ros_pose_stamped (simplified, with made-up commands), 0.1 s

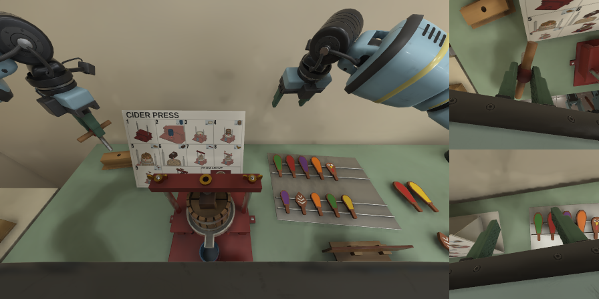R 617 -210 292, 41 3 -91, 7 -100 0, 80. L 491 358 280, 0 1 -100, -41 -91 -1, 21. Base. Head 0 48. Camera 173 0 553, 67 0 -74, 0 -100 0
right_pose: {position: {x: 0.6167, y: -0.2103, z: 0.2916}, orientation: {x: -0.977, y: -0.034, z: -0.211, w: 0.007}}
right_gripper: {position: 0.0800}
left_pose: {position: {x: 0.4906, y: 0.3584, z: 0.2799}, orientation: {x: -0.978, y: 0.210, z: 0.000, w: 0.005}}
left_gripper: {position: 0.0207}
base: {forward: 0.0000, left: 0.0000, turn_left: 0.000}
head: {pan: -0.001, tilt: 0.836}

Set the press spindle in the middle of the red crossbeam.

right_pose: {position: {x: 0.6168, y: -0.2104, z: 0.2917}, orientation: {x: -0.977, y: -0.034, z: -0.212, w: 0.007}}
left_pose: {position: {x: 0.4606, y: 0.3265, z: 0.3129}, orientation: {x: -0.956, y: 0.295, z: -0.001, w: 0.001}}
left_gripper: {position: 0.0001}
